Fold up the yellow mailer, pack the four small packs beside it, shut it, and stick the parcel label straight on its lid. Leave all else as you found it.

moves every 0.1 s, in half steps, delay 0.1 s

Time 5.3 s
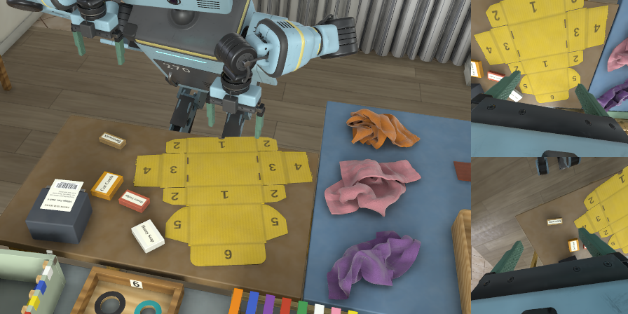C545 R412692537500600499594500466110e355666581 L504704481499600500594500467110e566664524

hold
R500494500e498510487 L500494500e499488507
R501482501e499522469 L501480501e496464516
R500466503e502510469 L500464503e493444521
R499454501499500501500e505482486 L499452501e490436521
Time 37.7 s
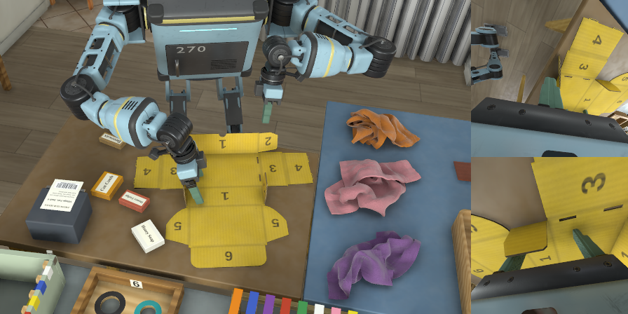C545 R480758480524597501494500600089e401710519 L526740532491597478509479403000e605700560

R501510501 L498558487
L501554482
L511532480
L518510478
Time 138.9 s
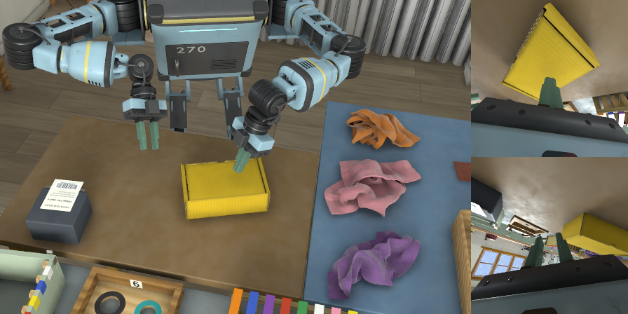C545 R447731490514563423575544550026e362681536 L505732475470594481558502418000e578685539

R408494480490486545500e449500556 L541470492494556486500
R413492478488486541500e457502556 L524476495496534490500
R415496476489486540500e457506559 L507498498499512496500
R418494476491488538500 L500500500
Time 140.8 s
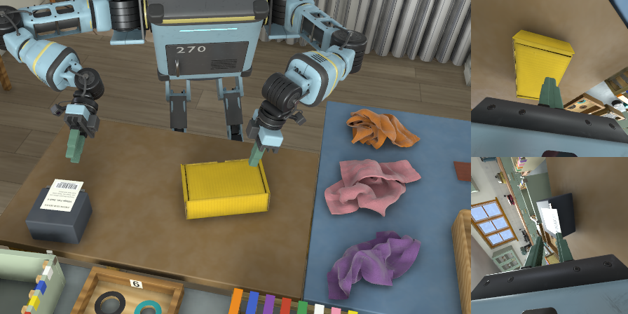C545 R398731477490540409504592539026e340687566 L514725473474596489517493402000e577682539

R491544478469500503495e514534474
R494530472479498502500e511522477
R495514468492498500494
R497504463497500500500
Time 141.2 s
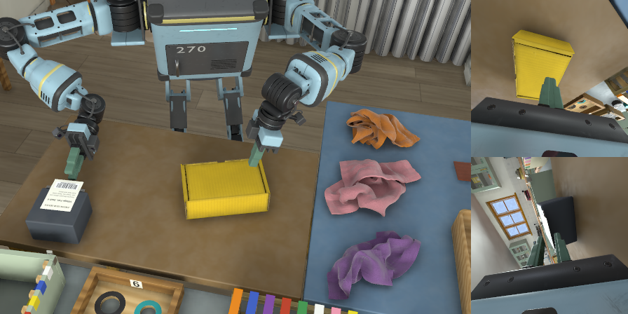C545 R397739471490521403502598521016e343692561 L514725473474596489517493402000e577682539

R497504463
R497502477
R500500494
L500500500
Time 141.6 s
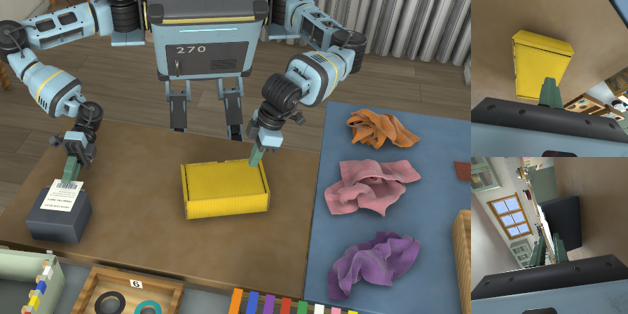C545 R396740465490521403502598521016e345692557 L514725473474596489517493402000e577682539

R500498500500500500484
hold
R500500500
hold
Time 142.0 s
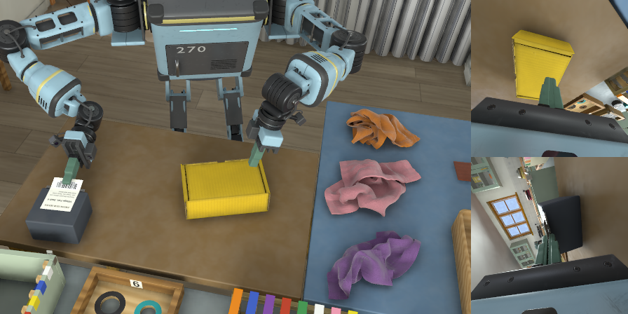C545 R396739465490521403502598521000e345692557 L514725473474596489517493402000e577682539

hold
hold
R502484510 L496502499
R503466523 L491502497
R506454539 L491502497
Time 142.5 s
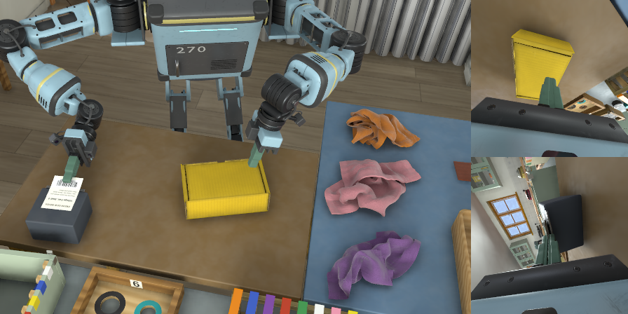C545 R396737466490521403502598521000e344692557 L514725472474596489517493402000e577682538

R515454548 L491502497
R543466542500496500500 L490502496
R574482530500494500500e522492457 L490502496
R597494521500492500500e542490424 L491504494
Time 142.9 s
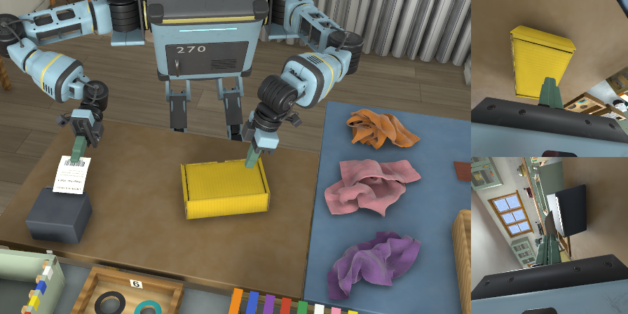C545 R403729475492521403502598521000e342691562 L512725472474596489517493402000e575683538

R606498516500492500500 L493504496
R609500516500492500500 L491502497
R606498516500492500500e576502412 L490500496
R606498516500492500500e583502416 L490502496
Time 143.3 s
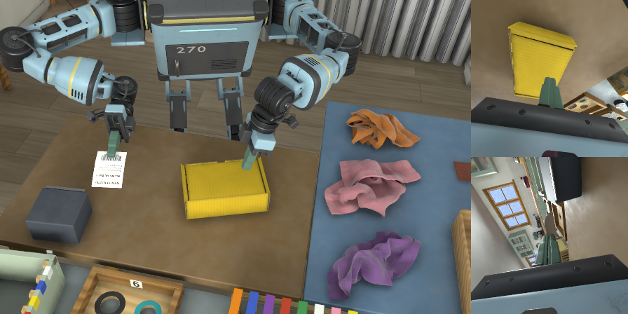C545 R426728480498521402501598521000e354690544 L510726471474596489518493402000e573683537

R608498515500492500500e588508423 L491504497
R605500515500492500500e594508432 L493502496
R603498511500492500500 L491500494
R601502508500492500500 L490502496
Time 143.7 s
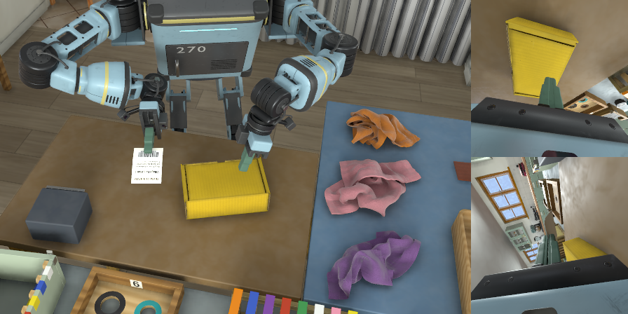C545 R450727483504521402499598521000e373691527 L508726470474596489518493402000e571683536

R596504504500492500500e588510460 L490504496
R595504500500492500500e587506467 L491502497
R592504497500492500500e584510476 L491502497
R592506494500494500500e577512480 L490502496
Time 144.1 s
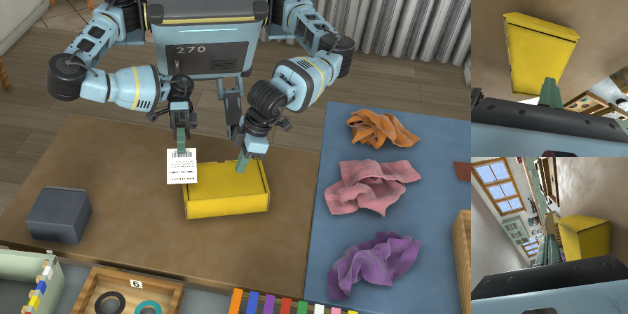C545 R471728484509521403498598521000e393694518 L506727469474596489517493402000e569683535

R590506493500492500500e575510486 L490502496
R590506496500492500500e576510490 L491502497
R583506497500494500500e572510494 L493502496
R552504498500496500500
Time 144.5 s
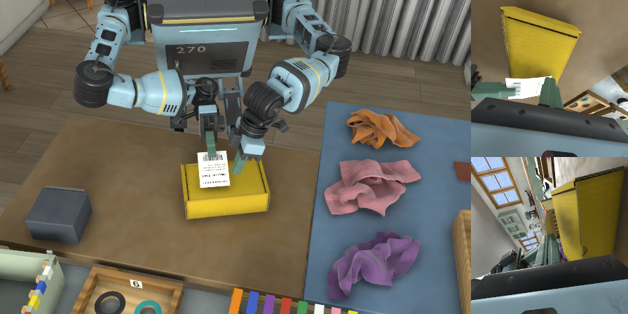C545 R491730482514521403497598520000e411696515 L504727468474596489517493402000e567683535

L497500500
hold
hold
hold
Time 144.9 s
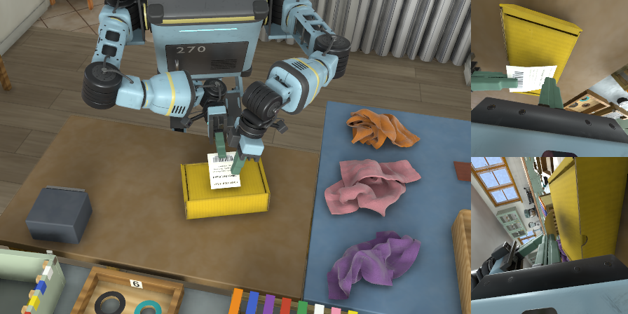C545 R495730482515521403497598520000e416697515 L503727468474596489517493402000e566683534

hold
R500516497 L487518496
R501532496 L476534491
R501534499 L473538491
R500524500 L481534493
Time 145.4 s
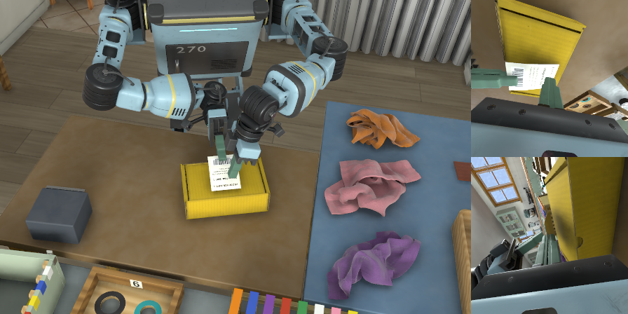C545 R496733482515521403497598520000e416699515 L501731467474596489517493402000e564685533

R500512503 L491530497
L499528499
L500526500
L500524500e500506500
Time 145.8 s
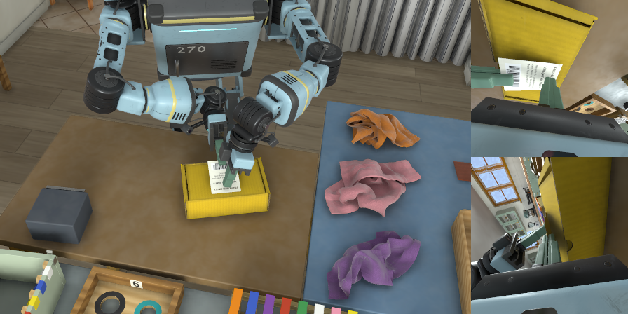C545 R496736482515520403497598520000e417701515 L498738466474596489517493402000e561689533

R500492500 L500514500
R500486500500500500528
L501512499
hold
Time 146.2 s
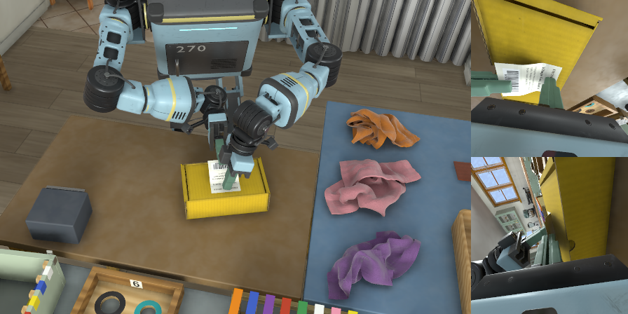C545 R496735482515521403496598520010e417700515 L498740466474596489517493402000e561689533

hold
R501500499
hold
hold
hold
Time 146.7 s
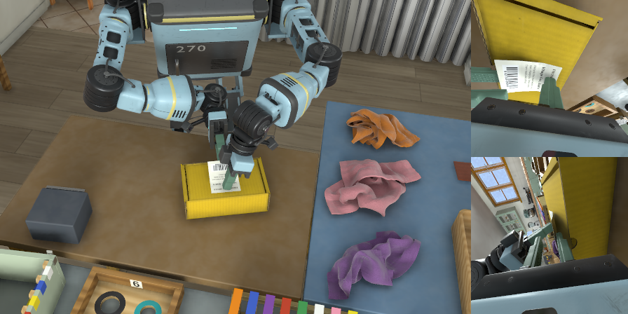C545 R496734482515520403497598520028e417700515 L498740466474596488517493402000e561689533

hold
hold
R499502496
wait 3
R499498510
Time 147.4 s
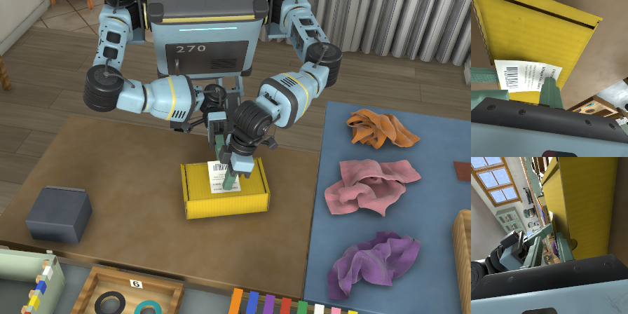C545 R495735482515520403497598520028e417700515 L498740466474596488517493402000e561689533

R496494524
R495492537e503494497
R487490543504500499507 L500508500
R452484523521502490500 L500496503
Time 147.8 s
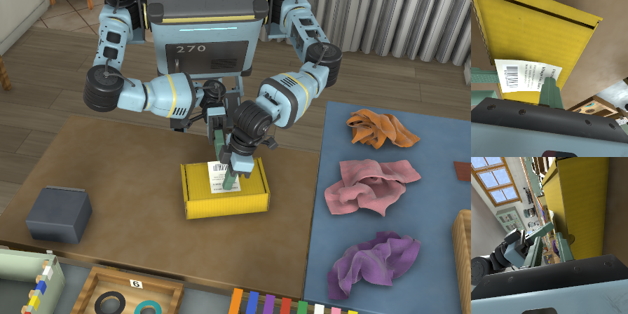C545 R495733487515520403497598520028e417700515 L498740466474596488517493402000e562690533

R418474499538506481508 L499482510
R402472489545508479500e370472519 L494480533
R401472490546508478508e369468532 L491492552
R402472492546508478500e369474546 L496514538
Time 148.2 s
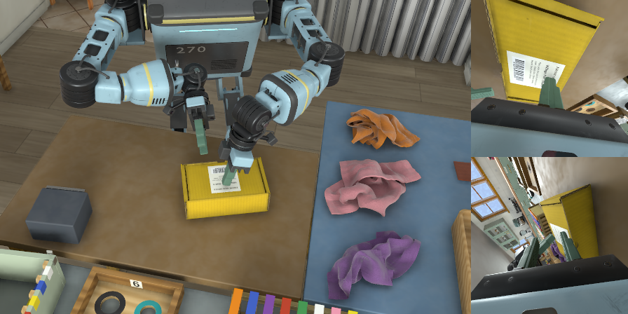C545 R479729489515542410508590543043e398696517 L497737470474596489517493402000e564688533

R411472492543508478500e382476553 L500528514
R445484494527506487500 L499524501
R482496499510502496500 L500508500
L500494503
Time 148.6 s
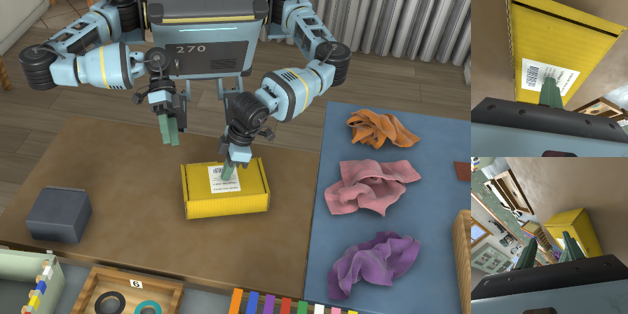C545 R462723487518563425523571566051e375691526 L497740475474596488518493402000e568689535

L499480510
L494480533
L491494552e526490508
L494514538e519498507
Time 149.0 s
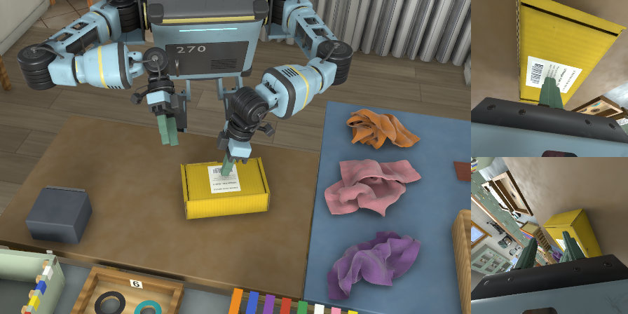C545 R461724487519564426523571567051e374692527 L496737478474596489518493402000e570688535

L499528513e510510504
L499524501
L501506499
L504480499
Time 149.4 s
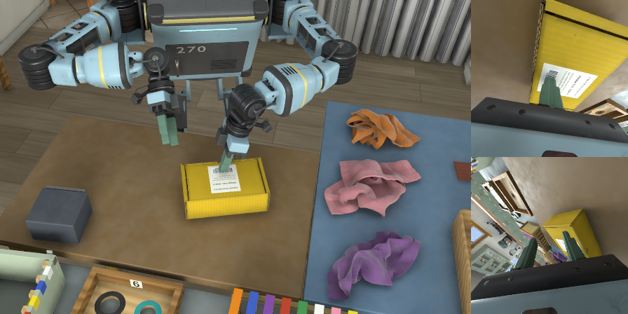C545 R461724487518564426523571567051e374692526 L496740483474596488518493402000e572689536

L514454500500500500517
L544442503
L575450511500500500529
L592454511e570480537
